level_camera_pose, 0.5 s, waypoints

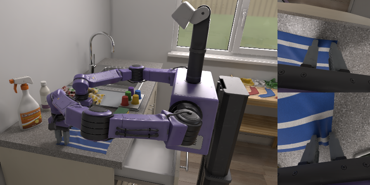R -274 631 1037, 0 100 0, -97 0 23, 26. L -321 630 837, 0 100 0, -97 0 23, 27. Base. Camera 1555, 2 41 91, 100 -4 0
R432658509500600500403500523026 L420657459500600500403500523027 B500500500

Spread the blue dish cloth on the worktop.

R431659509500600500403500523026 L420659459
